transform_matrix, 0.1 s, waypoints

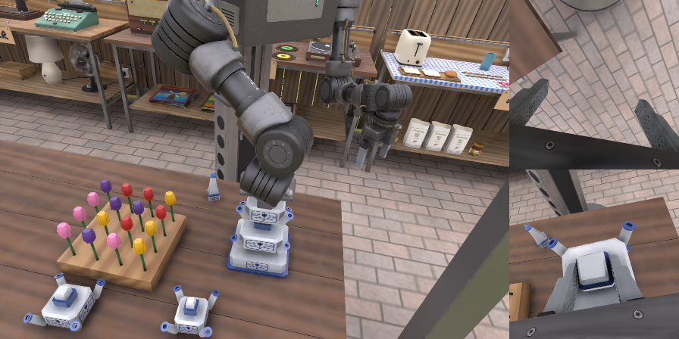R 453 -311 215, -52 48 -71, 68 74 0, 40. L 440 125 154, 0 0 -100, 0 100 0, 110. Camera 882 -688 691, -64 50 -59, 57 82 7
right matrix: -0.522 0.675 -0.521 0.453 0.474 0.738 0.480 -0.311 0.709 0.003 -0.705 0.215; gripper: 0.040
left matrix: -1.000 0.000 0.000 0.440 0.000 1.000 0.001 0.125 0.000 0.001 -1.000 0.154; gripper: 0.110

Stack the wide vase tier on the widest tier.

right matrix: -0.522 0.675 -0.521 0.451 0.474 0.738 0.481 -0.312 0.709 0.004 -0.705 0.210; gripper: 0.030
left matrix: -1.000 0.000 0.000 0.440 0.000 1.000 0.000 0.125 0.000 0.000 -1.000 0.154
